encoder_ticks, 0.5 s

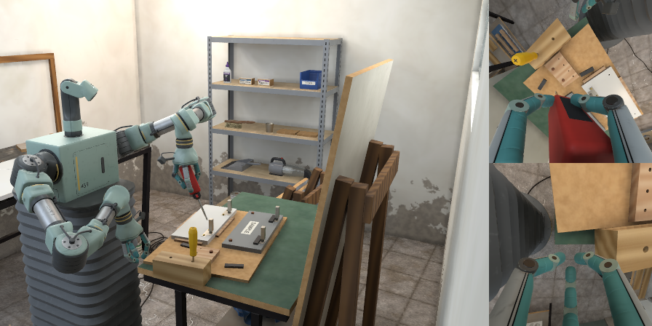R joints 63 25 -82 139 -164 121 -90, 328 -31 58, 17 19 -97, 90 -42 7, 17, tips 0 -18 147, 13 8 147, -14 8 147. L joints 117 33 -98 111 -102 106 -136, 436 125 290, 4 -2 -100, -100 -1 -4, 30, tips 0 9 139, 15 -28 144, -28 2 144. Torso joints 402. Base. Camera 1343 -1160 859, -44 85 -29, 88 47 1
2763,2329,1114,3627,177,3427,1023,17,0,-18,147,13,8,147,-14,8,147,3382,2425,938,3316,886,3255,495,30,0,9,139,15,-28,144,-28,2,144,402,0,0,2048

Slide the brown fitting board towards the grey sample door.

2774,2293,1057,3580,177,3381,1063,0,0,-8,146,5,2,147,-7,4,147,3383,2425,939,3317,886,3255,496,15,3,3,136,-18,-5,118,4,-2,135,403,0,0,2048
